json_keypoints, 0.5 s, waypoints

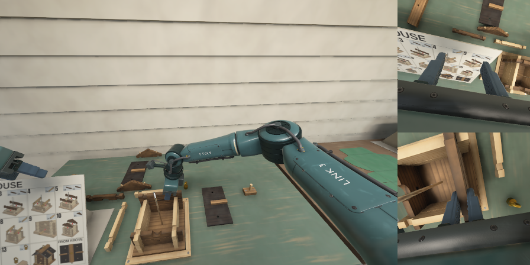R 476 74 117, 1 25 -97, 100 -2 0, 13. L 427 423 328, 47 -1 -88, -2 -100 0, 63. Base. Head -7 30. Camera 119 -11 604, 86 -10 -49, -12 -99 0
{"right": {"points": [475.0, 43.7, 232.6, 459.2, 74.5, 116.5, 492.3, 73.8, 116.5]}, "left": {"points": [371.3, 424.1, 434.1, 426.8, 382.1, 328.0, 428.1, 464.6, 328.0]}, "base": [0.0, 0.0, 0.000], "head": [-0.119, 0.518]}

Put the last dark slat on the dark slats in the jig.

{"right": {"points": [477.3, 42.6, 231.5, 468.2, 73.9, 115.6, 488.3, 73.4, 115.6]}, "left": {"points": [371.7, 424.2, 433.8, 427.1, 382.1, 327.7, 428.4, 464.6, 327.8]}}
